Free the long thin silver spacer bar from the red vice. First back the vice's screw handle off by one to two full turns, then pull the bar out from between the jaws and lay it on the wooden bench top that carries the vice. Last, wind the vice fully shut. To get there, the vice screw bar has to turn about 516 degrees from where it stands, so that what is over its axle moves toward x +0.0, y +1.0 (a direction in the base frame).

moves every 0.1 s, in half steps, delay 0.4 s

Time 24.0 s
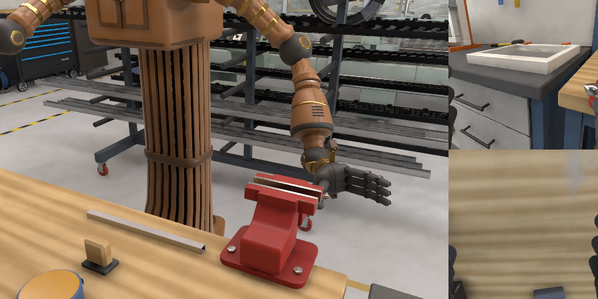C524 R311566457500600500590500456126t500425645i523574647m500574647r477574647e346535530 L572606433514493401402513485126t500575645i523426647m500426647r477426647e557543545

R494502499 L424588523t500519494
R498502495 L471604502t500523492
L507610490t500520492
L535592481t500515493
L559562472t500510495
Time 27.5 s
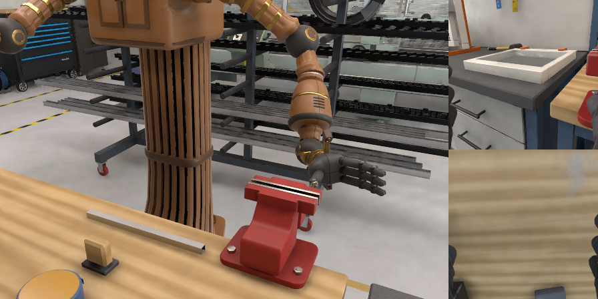C524 R310565458500600500590500456126t500425645i523574647m500574647r477574647e346535531 L566599432513492401402513486126t500571647i523426647m500426647r477426647e560538545

L482602501t500519493
L516602485t500517493
R503500497 L540586479t500513494
L562558471t500508496
L573536465t500503498
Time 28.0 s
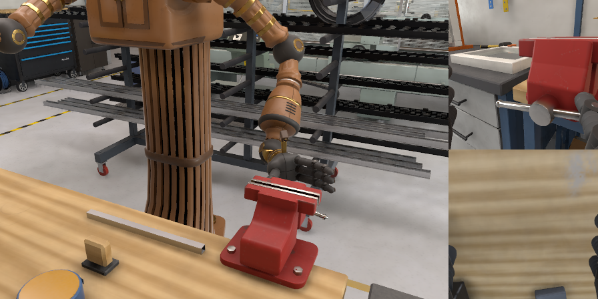C524 R310565459500600500590500456126t500425645i523574647m500574647r477574647e346535531 L543608443514491401402511485121t500565649i523426647m500426647r477426647e549551557

L581508462t500499501
L593460454t500495503
L588422456t500491505
R504496502 L553406476t500485508
R505496504 L513404495t500483508
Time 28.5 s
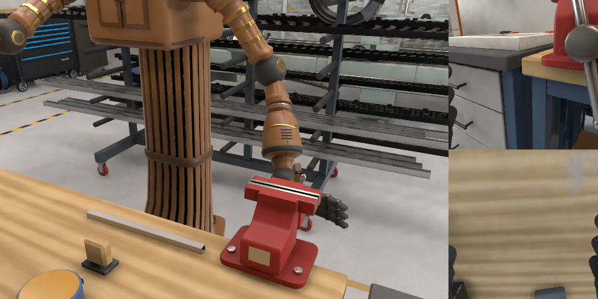C524 R310566458500600500590500456126t500425645i523574647m500574647r477574647e346535531 L554627436513491401402511486126t500585640i523426647m500426647r477426647e536562543

L495408506t500484507
R500496509 L460418519t500488505
R495498506 L419434529t500492503
R492502503 L397454534t500498501
R494502499 L393490537t500505499
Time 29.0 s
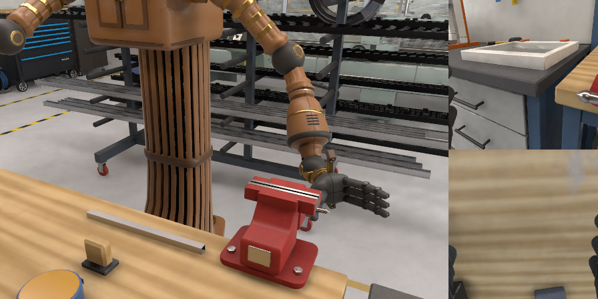C524 R311566457500600500590500456126t500425645i523574647m500574647r477574647e346535531 L571610428513493401402513486126t500581642i523426647m500426647r477426647e551549541

R495502498 L403522535t500511497
L427544526t500515495
L451548515t500517494
L472544509t500516493
L487536505t500513494
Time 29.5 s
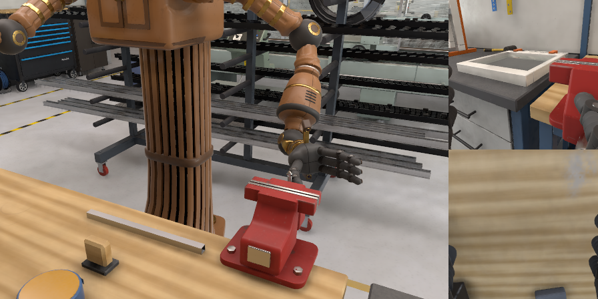C524 R311565459500600500590500456126t500425645i523574647m500574647r477574647e346536531 L553597437514493401402512485117t500561650i523426647m500426647r477426647e561537549

L496526505t500510495
L497520503
R501500498 L497520503
hold
Lt500512494
